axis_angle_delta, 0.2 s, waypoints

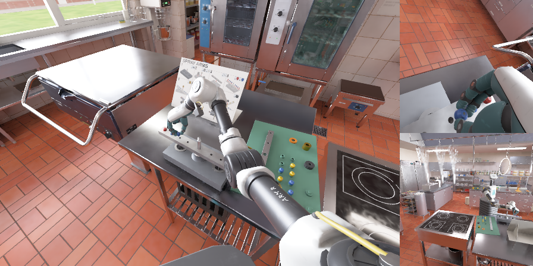R 596 -92 130, 0 0 -100, 26 96 0, 9, tips 15 36 124, 23 61 125, 6 58 125, -10 43 56, -22 42 51. Base. Head -17 44. Camera 73 -28 622, 69 -21 -69, -29 -96 0

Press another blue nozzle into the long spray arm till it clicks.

position: -0.1 -0.2 -0.6; rotation: 1.00 -0.02 0.00 2.1; gripper: 0.0; thumb: 0.1 2.1 -0.8; index: -0.2 -1.3 -0.5; middle: 0.0 -0.9 -0.4; ring: 0.0 0.0 0.0; little: 0.1 -0.1 0.1
base: 0.0 0.0 0.0
head: 0.1 0.0
